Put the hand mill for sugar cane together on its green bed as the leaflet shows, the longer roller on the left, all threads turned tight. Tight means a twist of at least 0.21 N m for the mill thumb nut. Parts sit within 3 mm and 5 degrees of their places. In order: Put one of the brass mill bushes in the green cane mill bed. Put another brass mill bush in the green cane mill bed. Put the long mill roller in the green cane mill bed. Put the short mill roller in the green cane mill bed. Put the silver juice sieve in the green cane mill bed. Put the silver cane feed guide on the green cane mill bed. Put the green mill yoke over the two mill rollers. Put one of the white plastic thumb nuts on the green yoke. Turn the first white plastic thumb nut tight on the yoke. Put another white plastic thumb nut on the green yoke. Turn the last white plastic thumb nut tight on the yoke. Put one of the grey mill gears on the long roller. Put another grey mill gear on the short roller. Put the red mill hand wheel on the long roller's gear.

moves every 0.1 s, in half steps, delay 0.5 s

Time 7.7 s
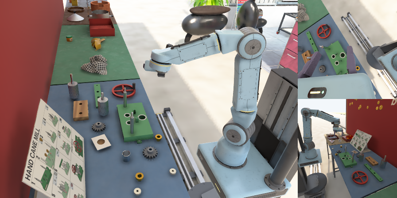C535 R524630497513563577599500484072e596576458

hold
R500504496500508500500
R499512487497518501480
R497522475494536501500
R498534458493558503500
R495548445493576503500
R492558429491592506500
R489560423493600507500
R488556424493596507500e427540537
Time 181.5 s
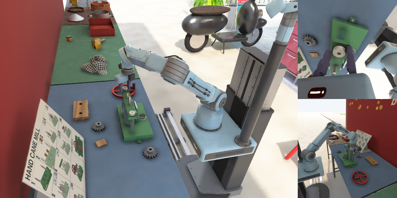C535 R479676528501600500551500586041e534608471

R483500489500386500500
R487500487502386501500
R489500484503384499500
R495498482501386498500
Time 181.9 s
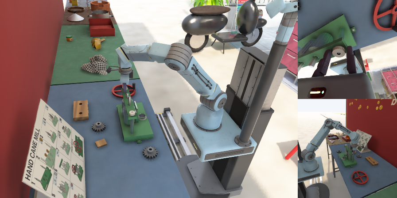C535 R475676528501600501466500594041e538599483

R497500482501386498500
R503500480500382500500
R506500480500384500500
R510500485501382498500
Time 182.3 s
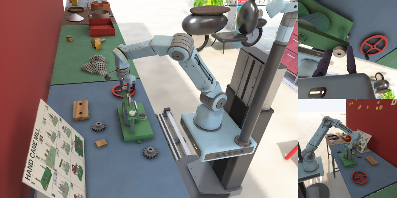C535 R472675525500600502406499534041e541594492

R513500487503386499500
R516500489502384501500
R520500491501382498500
R518500497501386498500
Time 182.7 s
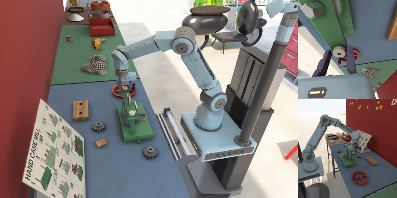C535 R472675521499600501414499449041e544590500

R519500500501388498500
R518498504500392500500
R517500506500394500500
R514500508500410500500
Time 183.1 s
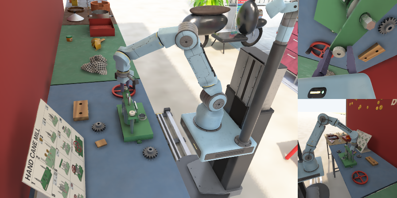C535 R475675519498600500472499404041e548587507

R509500508502428501491
R502500508500456500500
R493500507500484500475
R491500506
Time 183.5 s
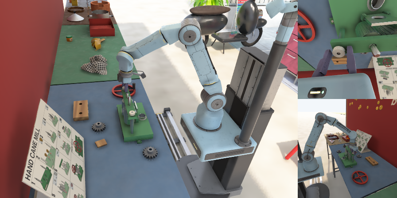C535 R480675519499600499561499421041e551585513

hold
hold
hold
R499500497500518500500e499502487
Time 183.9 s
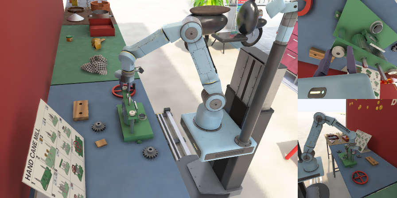C535 R480675521499600498585500447032e552584516

R499500494498542499500
R495502492498570499500
R493502493498594499500
R490502494498606499500
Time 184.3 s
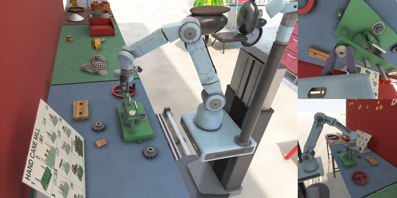C535 R479675522499600499585500447026e551585516

R489502495497612501500
R489502498497614501500
R490502501497612501500
R491502504497614501500
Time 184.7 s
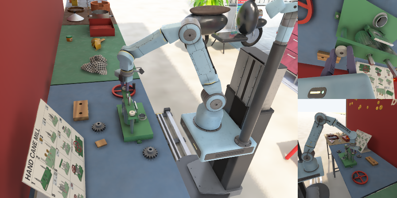C535 R478675521499600499552500414026e550585512

R491502506497616501500
R492502509497616501500
R494502510497620501500e484516462
R497502512497618501500e484518462
